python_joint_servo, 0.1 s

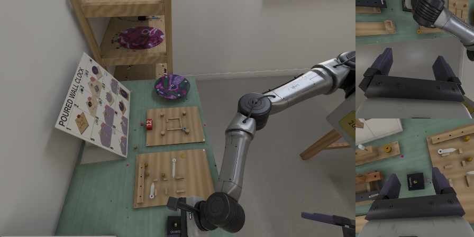R joints 78 -5 -87 54 -146 72 77, 713 77 80, 70 -11 -71, -15 -99 0, 74. L joints 70 52 -46 128 81 -88 -129, 467 191 274, 43 -39 -81, -35 -90 25, 94. Torso joints 341. Base. Camera 719 145 659, -11 -61 -79, -98 18 1
right.servo_j([1.356, -0.092, -1.527, 0.947, -2.549, 1.258, 1.352])
right.gripper.move(0.074)
left.servo_j([1.229, 0.915, -0.795, 2.228, 1.414, -1.535, -2.243])
left.gripper.move(0.094)
torso.move(0.341)
base.move(0.000, 0.000, 0.000)

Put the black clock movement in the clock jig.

right.servo_j([1.340, -0.103, -1.534, 0.922, -2.558, 1.237, 1.355])
